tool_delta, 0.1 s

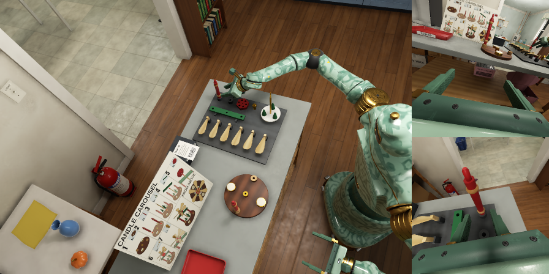R -142 1168 872, -73 62 28, 35 0 93, 43. L 165 1246 112, -87 17 46, 46 -3 89, 110. Base. Camera 1263, -18 87 46, 98 20 0

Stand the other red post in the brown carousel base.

R507499523 L500500501 B500500500
